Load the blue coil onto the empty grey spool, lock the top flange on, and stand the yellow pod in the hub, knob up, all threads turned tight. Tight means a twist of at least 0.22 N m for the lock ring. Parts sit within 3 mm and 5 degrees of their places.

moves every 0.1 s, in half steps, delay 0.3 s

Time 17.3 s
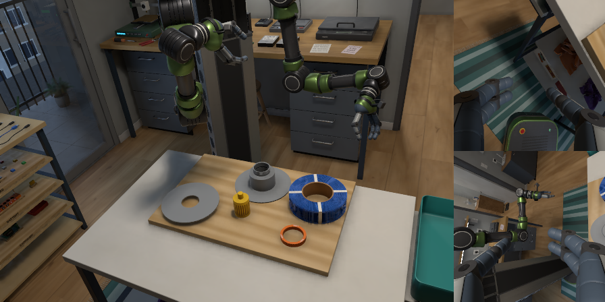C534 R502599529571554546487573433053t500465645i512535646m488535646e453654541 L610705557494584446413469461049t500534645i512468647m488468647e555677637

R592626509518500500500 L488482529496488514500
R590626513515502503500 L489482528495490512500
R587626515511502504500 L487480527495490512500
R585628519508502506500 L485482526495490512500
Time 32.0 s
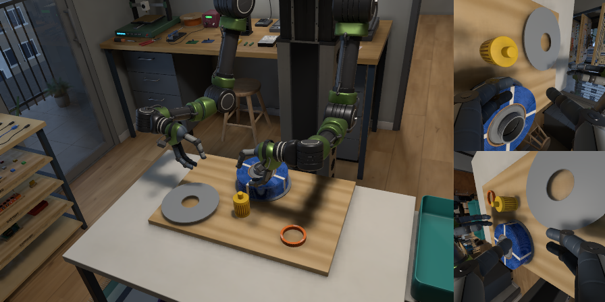C534 R450685511555572459433568530050t500466645i512533646m488533647e472672597 L492685486437573528441432543049t500534645i512468647m488467647e580674540

R414526479509510495500 L404526464507508496500
R436544484507506496500 L428544474506506498500
R457558490504506499500 L453558482
R476560494 L474560491502502499500
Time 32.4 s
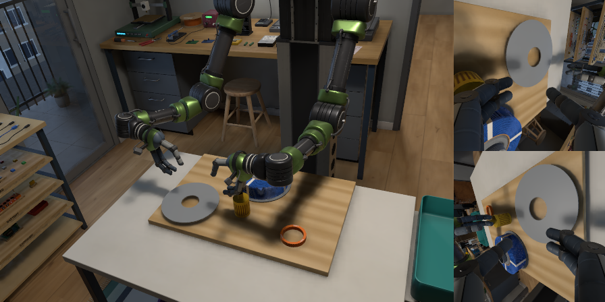C534 R430686505557572460440570538050t500466645i512533646m488533647e456663588 L470686478442572538442431542050t500534645i512467647m488467647e563662521

R487550498 L488550495
R497532500 L496532498
R500516500
R503506500500500500500
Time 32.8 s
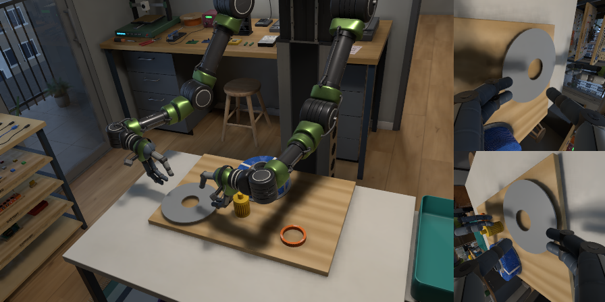C534 R424694504557572460441570541050t500466645i512533646m488533647e452659586 L464694476443572540442431542050t500534645i512467647m488467647e557656516

hold
hold
hold
hold
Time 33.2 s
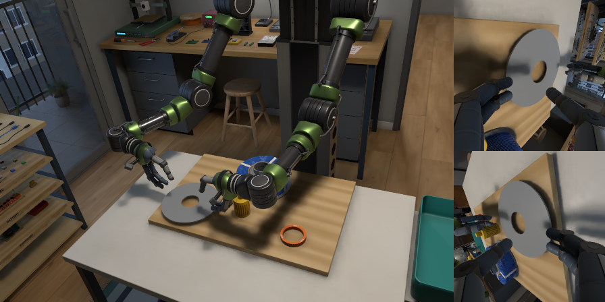C534 R424697504557572459441570541050t500466645i512533646m488533647e451659585 L463697475443572540441431542050t500534645i512467647m488467647e556655515

hold
R503500500 L504500499
hold
hold
R503500500
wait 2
R503506500 L501508502
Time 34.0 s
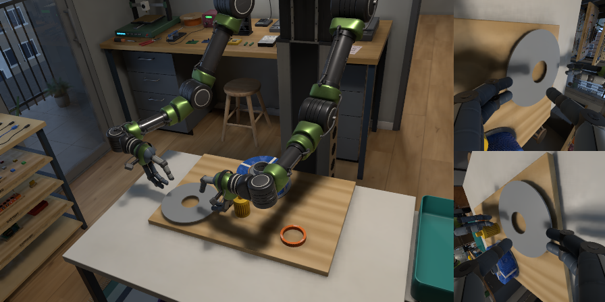C534 R424697503557572459441570541050t500466645i512533646m488533647e451659585 L464697475443572540441431542050t500534645i512467647m488467647e556655514

R502514499 L500516500
R503526497 L500528500
R505534496501500502500 L500534500503498500500
R509536495 L495536504
R512530492 L492530506
R515520490 L488520510
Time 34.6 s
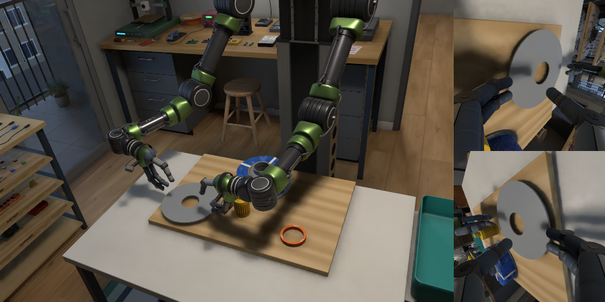C534 R424701503557572460441570541050t500466645i512533646m488533647e450658584 L463701475443572540441431542050t500534645i512467647m488467647e555654513

R518510490500500500500 L486510512
R516504491 L488504513
R515502493 L491502511
L494502508
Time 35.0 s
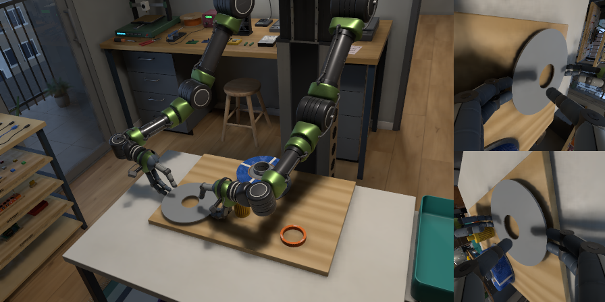C534 R426705501556572460441569542050t500466645i512533646m488533647e451658583 L461705476443572540441430541050t500534645i512467647m488467647e554652513

Ri500497500 Li500502500m500503500
Rm500496500 Li500503500m500504500
Ri500495501 Li500504500m500505500
Rm500495499 Li500505500
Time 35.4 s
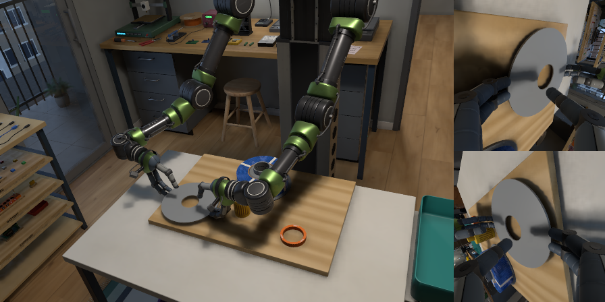C534 R427704501556573460441569542054t500466645i512536646m488536647e451658583 L461704477443572540441431541053t500534645i512464647m488464647e553652513

Ri500494500m500494499 Lm500506500
R509500498i500493500 L498500507i500506500m500507500
R509496498m500494500 L498496507
R510484497i500493500m500494500 L498484507i500506500m500508500
R510468497i500492500m500493500 L497468505i500507500
R509450498i500491499 L497450505m500509499
R509434498i500490499m500491500 L498434507i500509499m500510499
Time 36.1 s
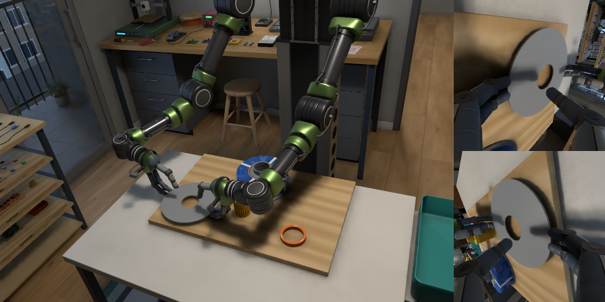C534 R427704501556573460441568542053t500466645i512536647m488535646e451658583 L461704477444572540440431541053t500534645i512464647m488464647e553652513

R514428498i500489499m500491499 L503428510m500511499
R524428500499498498500m500491499 L513428512i500509499
R541436505499496498500i500489499m500491499 L528436518500498503500i500509499m500511499
R557448509497494497500m500491499 L546448524501496502500i500510499m500511499
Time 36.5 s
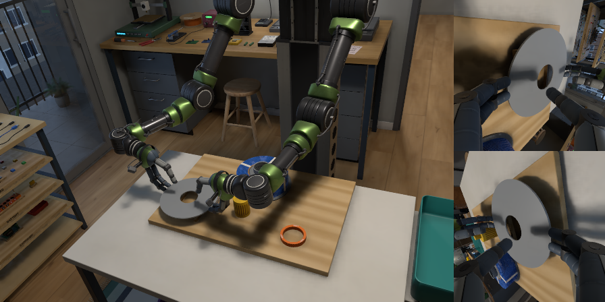C534 R426696501556573460441568542053t500466645i512536647m488535647e453660584 L461696477444573540440431541052t500534645i512465647m488464647e555655516

R575462514497492497500m500490499 L568462531503494503500m500511499
R592476519499490496500i500489499 L585474538503492503500m500511499
R603486519499490496500 L597486543503492503500m500512499
R610492521499488496500i500489498 L604492545503490503500i500509499
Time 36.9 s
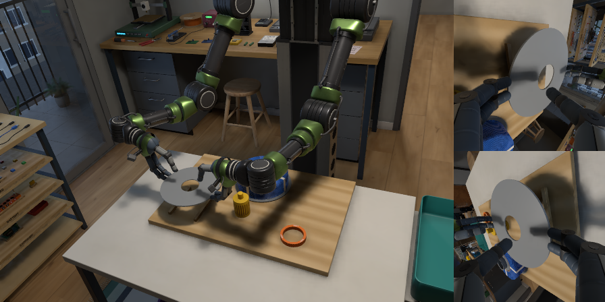C534 R432685502556573461440568541052t500466645i512535647m488535647e458663587 L466686478443573538439432541051t500534645i512466647m488465647e561661521

R612496523497488497500 L604496545503490503500
R612500523497488497500i500489498m500490499 L606500547503490503500i500509499
R612502523499490496500 L604500548503492503500
R613502522499490496500i500489499 L604502545503492503500i500509499m500512499
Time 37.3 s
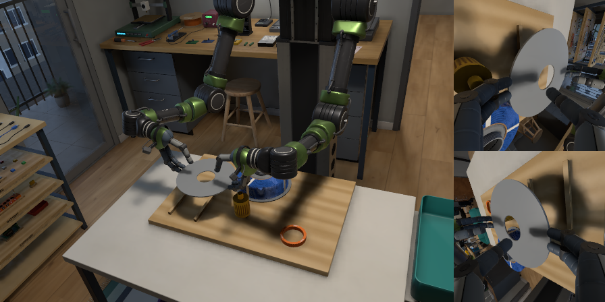C534 R447682506558573464438568538051t500466645i512534647m488534647e467669592 L483683484441573535437432537051t500534645i512467647m488466647e573670532

R612504523499490496500 L601504545503492503500
R609506523497488497500 L599506545501492502500
R603508522497488497500 L593508544501492502500m500513498
R598510519499490496500 L586510539501492502500
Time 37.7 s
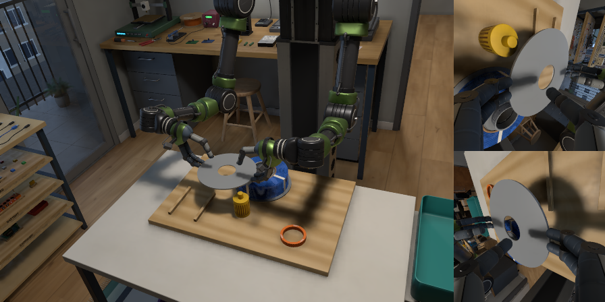C534 R463682510560573468436568535051t500466645i512533646m488533647e477673597 L501682490439573532435431534051t500534645i512467647m488466647e584675544

R588512517499492496500 L575512536503494503500i500510499
R575514514499492496500 L561514532503494503500
R559512510m500490498 L545512525
R542510506 L528510521
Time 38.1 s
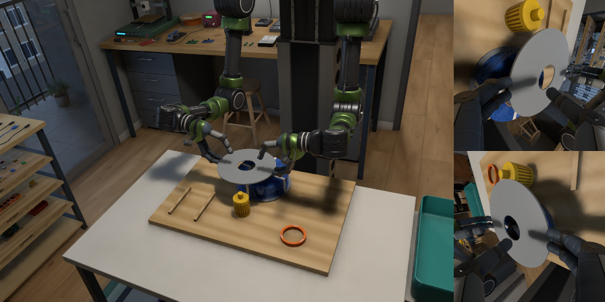C534 R479683514561573471434568531051t500466645i512533646m488533647e485676603 L517683496438573528433432530050t500534645i512467647m488466647e590678556

R529506504 L515506514
R520504502
Rm500491499
Li500509498
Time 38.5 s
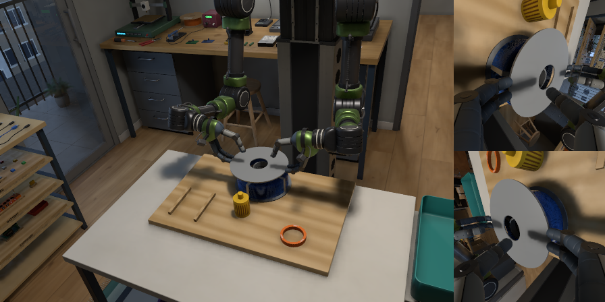C534 R487685516562573473433568530051t500466645i512533646m488533646e488677606 L525685499437573527433432529050t500534645i512467647m488467646e592678561

hold
hold
Li500509499
hold
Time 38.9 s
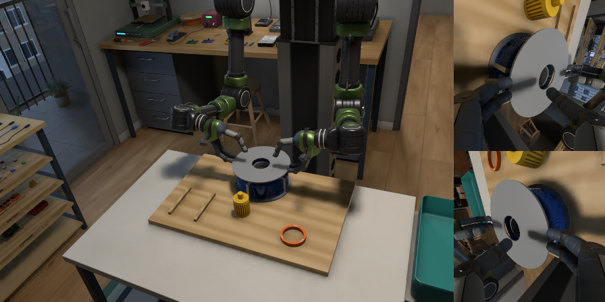C534 R487685516562573473433568530051t500466645i512533646m488533646e488677606 L526685500437573527433432529050t500534645i512467646m488467646e592678561

Ri500488499 L494504508
R511504501
R511506504 L495506512
R512510505m500491500 L495508512
R512514505 L495514512i500509500
R513518502 L495518510
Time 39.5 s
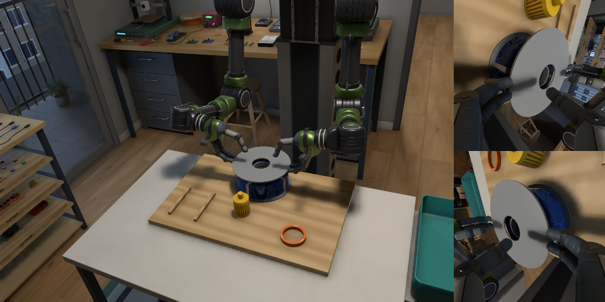C534 R487685516562573473433568530051t500466645i512533646m488533646e488677607 L526685500437573527433432529050t500534645i512467646m488467646e592678561

R511522501 L494522508
R510524499m500490499 L492524506i500509499
R510526499 L492526506501498504500
R510526499i500487499 L492528506
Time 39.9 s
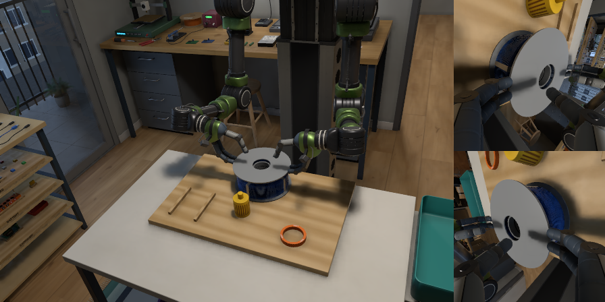C534 R488687517562573473433568530051t500466645i512534647m488534647e489677608 L527688501437573527433432529050t500534645i512467647m488467646e592678563

R510526499 L492526506m500512499
R510522499m500489499 L492522506
R510518499i500486498m500489498 L492518506
Lm500513499
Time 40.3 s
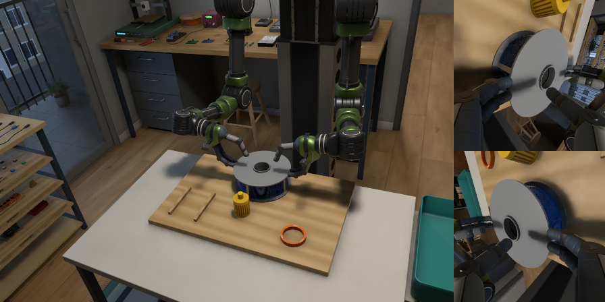C534 R488691517563573473433568530052t500466645i512534647m488534647e489677608 L527691501437573527433431528050t500534645i512467647m488467646e593678564

R510508499
hold
hold
Li500508499
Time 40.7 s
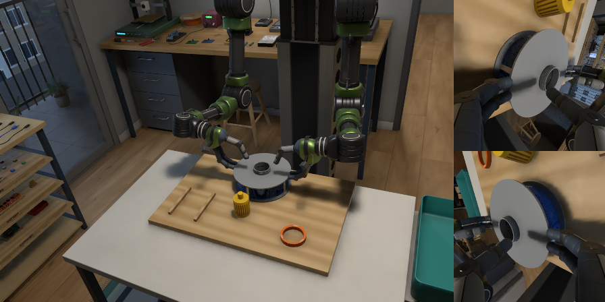C534 R488693517562573473433568530050t500466645i512533647m488533646e489677608 L527693500437573527433431528050t500534645i512467647m488467647e593678564

Rm500491499
hold
R509504498 L495504507
R506504500i500488499 L498504504
R498504504 L504504502i500507499
R491504508t500496500i500493499m500496500 L512504498t500504500i500503500m500508499
R483502511t500488500i500505501m500508501 L516498494501500502500t500512500i500491500m500496500
R476502512t500482500i500517501m500520501 L521492487500500500500t500515500i500483501m500487501
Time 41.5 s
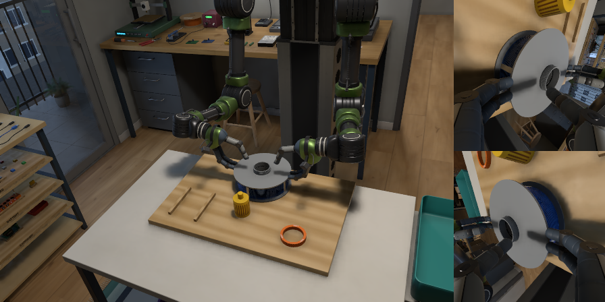C534 R487693517562573473433568529049t500466645i512531646m488531646e489677608 L527693500437573527433431528048t500534645i512468646m488468647e593678564

R472500508499502498500i500522501m500522501 L519488473499496493500t500512500i500482501m500482501
R472500501499506498500i500517500m500515500 L513490457495492485500i500489500m500485500
R477502483497510500500i500510499m500507499 L504498436495488475500i500495499m500491499
R484502469496516498500 L495508420494484468500
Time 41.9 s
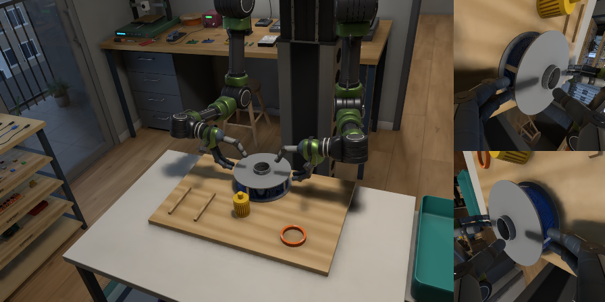C534 R485694519563572473434569529071t500452646i512538648m488541647e489677608 L529693499437572527433431528068t500546646i512459647m488463647e592678563

R489502454494522500500 L490516408493482464500
R496502446494526500500 L486520404490480461500i500499500
R499502440493528498500 L485522402489480459500
R501502439493528498500 L485524402489480459500
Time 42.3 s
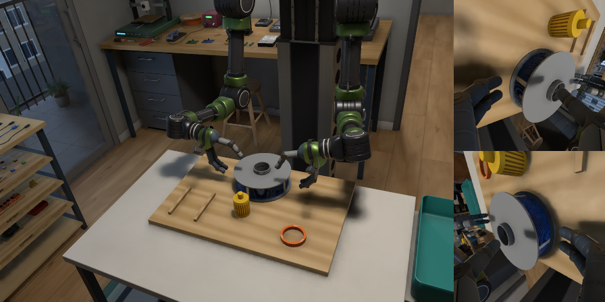C534 R481693516562571468436570532087t500447646i512552647m488551647e488677607 L530693488446581521422442524081t500550646i512452646m488452647e591678556

R499502440493530498500 L486524404490480461500
R500504442493528498500 L485524402490478461500
R502510451494524500500 L487522401490478461500
R506514461494520500500 L486522404490480461500
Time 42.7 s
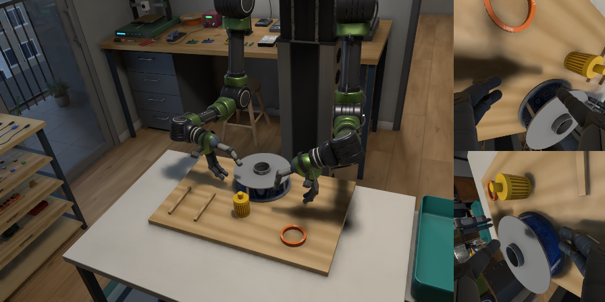C534 R480694505557569456443572539088t500447646i512552647m488552647e488677607 L528697471464593512409462517081t500550646i512451647m488451647e587675544

R509520477 L487522411490482464500
R511524488497508500500 L488520421490484467500
R509522498 L491514440492488475500
R507516502 L495510460494492484500
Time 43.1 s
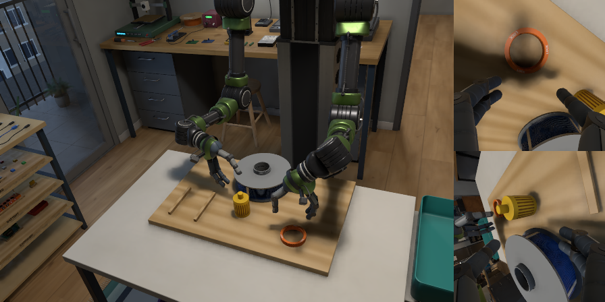C534 R481695496550568446449574545088t500447646i512552647m488552647e489677607 L526701453487599504401487506082t500550646i512451647m488451647e580670528

L497506481498494491500
R503504503
L500500500499498498500
R501502502
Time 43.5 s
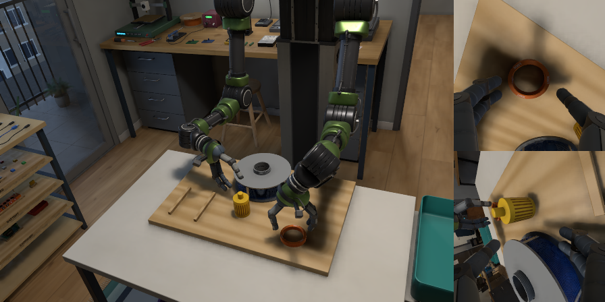C534 R482698495550567445450574545088t500447646i512552647m488552647e490677608 L525703444499600500400499501082t500550646i512451647m488451647e575666522

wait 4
R500502503 L498502501
hold
hold
hold
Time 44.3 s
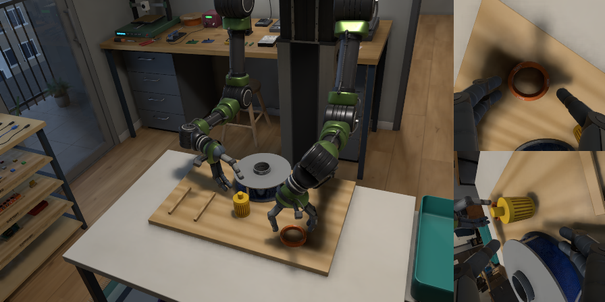C534 R482698496550567445450574545088t500447646i512552647m488552647e490677608 L525703444500600500400500500082t500550646i512451647m488451647e575666522

L501506502
L503512503500502500500
L503524503
L503532503
L501536502
L501534502t500496500i500504500m500504500
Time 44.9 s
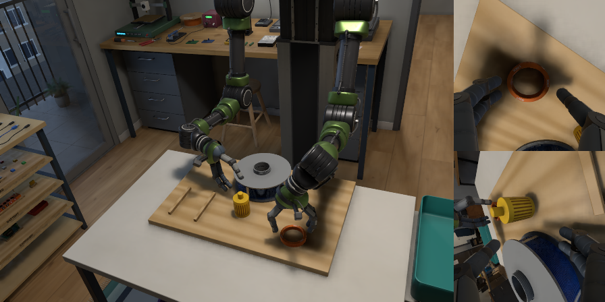C534 R482698496550567445450574545088t500447646i512552647m488552647e490677608 L525704444500600500400500500082t500550646i512451647m488451647e575666522

L501526502t500495500i500505500m500505500
L501518502i500505500m500505500
Lt500495500i500505500m500505500
Lt500495500i500505500m500505500
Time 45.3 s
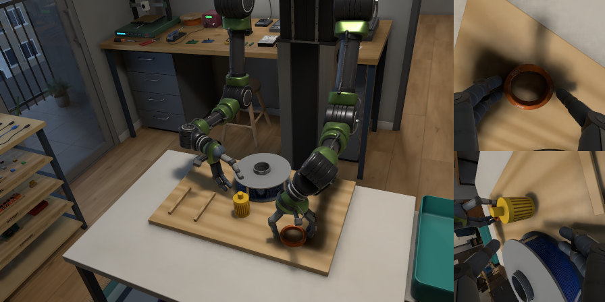C534 R482698496550567445450574545088t500447646i512552647m488552647e490677608 L525710444500600500400500501078t500548646i512453647m488453647e576667523

Lt500499500i500501500m500501500
Lt500496500i500503500m500503500
Lt500492500i500506500m500506500
Lt500489499i500508500m500508500
hold
Lt500489499i500509500m500509500
L501498502t500490499i500509499m500509499
R504502502 L501490502
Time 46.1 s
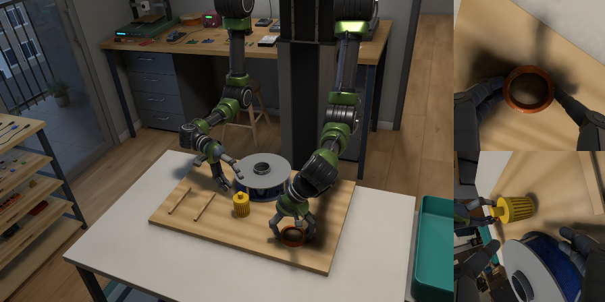C534 R482698496550567445450574545088t500447646i512552647m488552647e490677608 L525711444500600500400500501069t500543645i512457647m488457647e576667523

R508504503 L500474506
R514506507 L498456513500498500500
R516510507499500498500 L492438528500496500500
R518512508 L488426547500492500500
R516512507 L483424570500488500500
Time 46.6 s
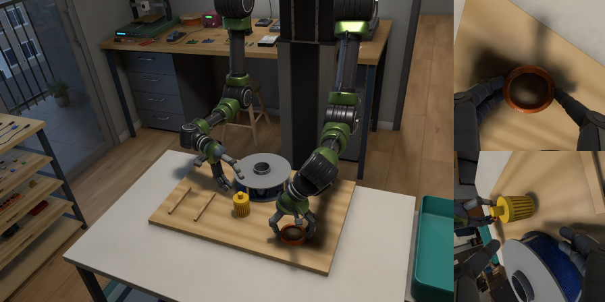C534 R483699496550567445450574545088t500447646i512552647m488552647e490677609 L525709444500600500400500501069t500543645i512458646m488458647e576667523

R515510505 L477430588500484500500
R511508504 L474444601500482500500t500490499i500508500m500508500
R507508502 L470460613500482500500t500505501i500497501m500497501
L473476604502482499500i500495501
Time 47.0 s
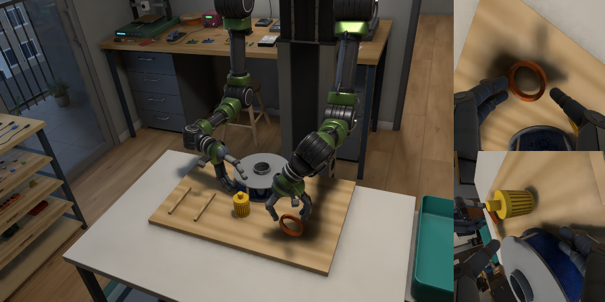C534 R486700497550567445450574545088t500447646i512552647m488552647e492677611 L522696454500600500400500494054t500535645i512464646m488464646e576669529

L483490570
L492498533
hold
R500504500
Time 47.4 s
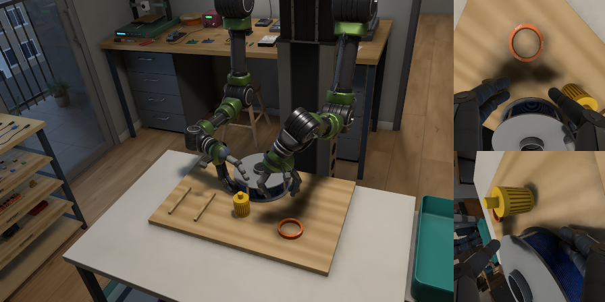C534 R486701497550567445450574544088t500447646i512552647m488552647e492677611 L518690470500600499401500485060t500539646i512462647m488462647e577673539

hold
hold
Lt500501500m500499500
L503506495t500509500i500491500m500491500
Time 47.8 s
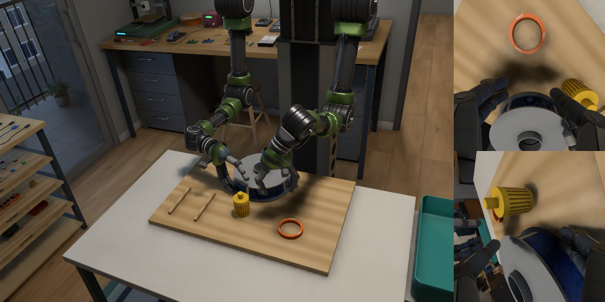C534 R486701497550567445450574545088t500447646i512552647m488552647e492677611 L517690471500600500401500484061t500540646i512461647m488462647e577673540

L507512486t500510500i500490500m500489500
L512522468
Rm500501500 L517532452
L521542435
L523548428498498501500
L524546430
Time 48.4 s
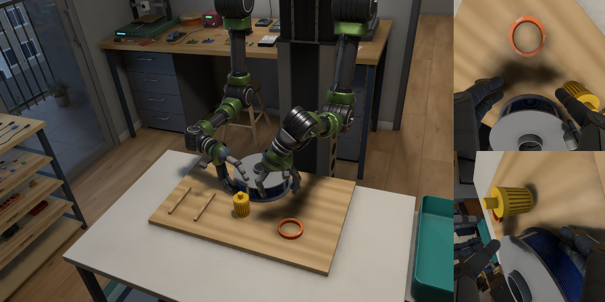C534 R486702497550567445450574545088t500447646i512552647m488551647e492677611 L519692468501600500401501484080t500549646i512452647m488452647e577673538

L521542438
Rm500502500 L515530453
L511520470
L505510485
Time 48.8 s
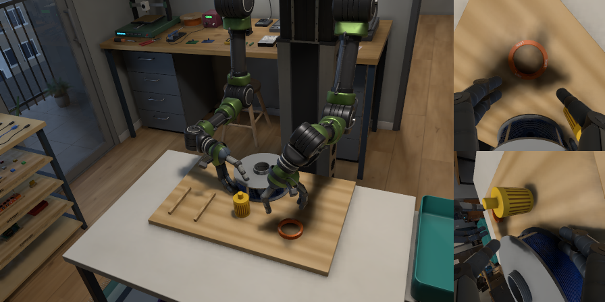C534 R486702497550567445450574545088t500447646i512552647m488551647e492677611 L522699458500600500401500483081t500550646i512452647m488451647e577671534

L503504495
hold
L501502502
Rm500502500
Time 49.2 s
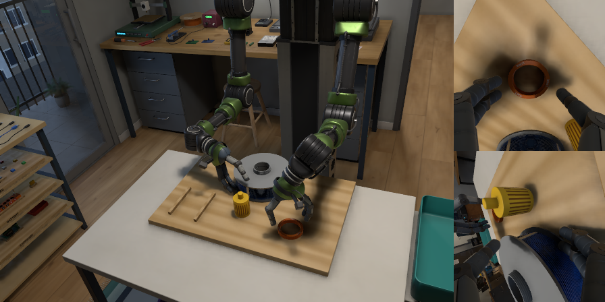C534 R486701497550567445450574545088t500447646i512552647m488551647e492677611 L524703451500600500401500483081t500550646i512452647m488451647e577670530

hold
L501504502
L501510502
Rm500503500 L501518502
L501530502
L501536502
